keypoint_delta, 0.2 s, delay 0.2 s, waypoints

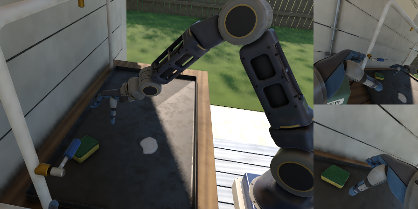R -156 489 636, -38 90 -21, -78 -19 60, 81, tips 13 -10 103, 18 89 104, 3 90 105, -11 90 102. L -86 343 182, 10 28 95, 98 15 -15, 81, tips 13 10 103, 18 -89 104, 3 -89 105, -11 -90 102. Camera 635, 4 57 82, 100 -7 0

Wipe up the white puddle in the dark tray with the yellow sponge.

R465526495527503507517513497 L500500500500500500500500500
